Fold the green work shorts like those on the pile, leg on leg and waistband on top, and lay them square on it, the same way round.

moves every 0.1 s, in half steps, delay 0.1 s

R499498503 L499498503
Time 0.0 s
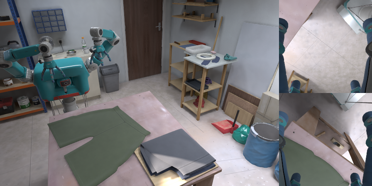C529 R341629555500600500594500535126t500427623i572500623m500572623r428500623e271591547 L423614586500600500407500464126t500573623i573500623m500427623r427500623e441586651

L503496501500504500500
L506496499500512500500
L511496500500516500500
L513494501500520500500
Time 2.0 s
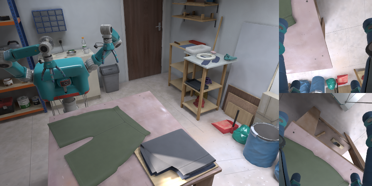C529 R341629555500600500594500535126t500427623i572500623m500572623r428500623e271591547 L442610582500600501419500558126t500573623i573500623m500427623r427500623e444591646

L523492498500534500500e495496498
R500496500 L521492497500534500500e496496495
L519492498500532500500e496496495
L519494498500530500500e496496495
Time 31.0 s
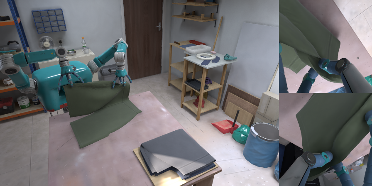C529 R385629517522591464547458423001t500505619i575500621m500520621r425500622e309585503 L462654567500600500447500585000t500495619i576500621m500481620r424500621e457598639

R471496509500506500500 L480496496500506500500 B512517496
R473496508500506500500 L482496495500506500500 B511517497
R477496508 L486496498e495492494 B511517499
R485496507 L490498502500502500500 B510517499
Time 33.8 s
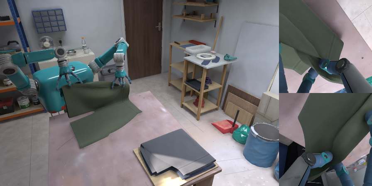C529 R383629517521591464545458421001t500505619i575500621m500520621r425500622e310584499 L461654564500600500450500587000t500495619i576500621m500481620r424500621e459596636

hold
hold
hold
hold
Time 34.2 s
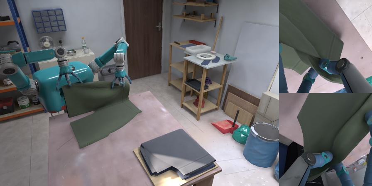C529 R383629517521591464545458421001t500505619i575500621m500520621r425500622e310584499 L461654564500600500450500587000t500495619i576500621m500481620r424500621e459596636

hold
hold
hold
hold
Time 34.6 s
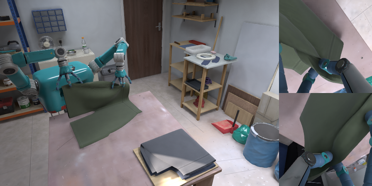C529 R383629517521591464545458421001t500505619i575500621m500520621r425500622e310584499 L461654564500600500450500587000t500495619i576500621m500481620r424500621e459596636

hold
hold
hold
hold
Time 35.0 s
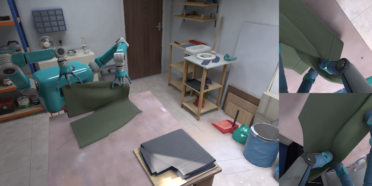C529 R383629517521591464545458421001t500505619i575500621m500520621r425500622e310584499 L461654564500600500450500587000t500495619i576500621m500481620r424500621e459596636

hold
hold
hold
hold
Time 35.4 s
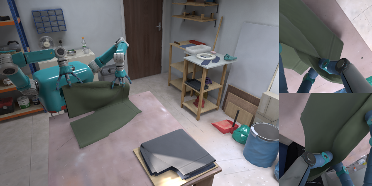C529 R383629517521591464545458421001t500505619i575500621m500520621r425500622e310584499 L461654564500600500450500587000t500495619i576500621m500481620r424500621e459596636

hold
hold
hold
R506502489501500502500 L504500494
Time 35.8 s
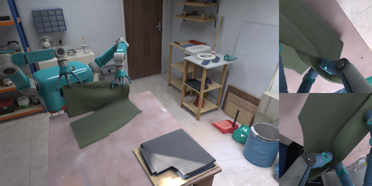C529 R383629517521591464545458421001t500505619i575500621m500520621r425500622e310584499 L461654564500600500450500587000t500495619i576500621m500481620r424500621e459596636

R513508476503500503500 L508504488
R520512467505500502500 L511506482
R521514464505500502500 L512506479
R521514464503500503500 L512506479
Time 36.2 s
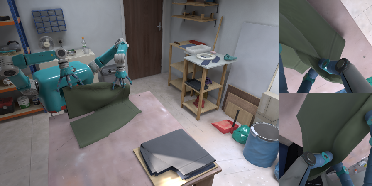C529 R385631512519592466546461420001t500505619i575500621m500520621r425500622e311586497 L463655561500600500450500587000t500495619i576500621m500481620r424500621e459597633

R522516461503500503500 L512508479
R523520459505500502500 L514510478
R523522459506500504500 L513510476
R523524459506500504500 L513512476
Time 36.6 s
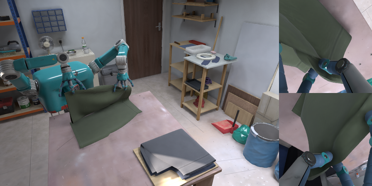C529 R391636503517594470547466418001t500505619i575500621m500520621r425500622e315592493 L466658556500600500450500587000t500495619i576500621m500481620r424500621e460599627

R525526458506500504500e517520488 L513514476
R525528458506500504500 L513514476
R525530458506500504500 L514514478
R523532459508500503500 L514516478e498508477
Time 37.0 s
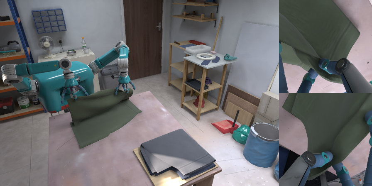C529 R396641495514596474548471417001t500505619i575500621m500520621r425500622e318595491 L469661551500600500450499587000t500495619i576500621m500481620r424500621e460601622

R523534459508500503500 L512516479
R521536460509500505500 L511516480
R522538461509500505500 L511520480
R523540463509500505500 L512522479
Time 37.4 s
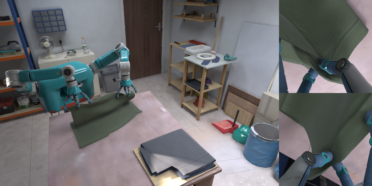C529 R401649486511597481549478416001t500505619i575500621m500520621r425500622e324602488 L472665546500600500450500587000t500495619i576500621m500481620r424500621e460603617

R521542464509500505500 L511520482
R517542466509500505500 L510520484
R518542468507500506500 L510520484
R516542468507500506500 L509520485
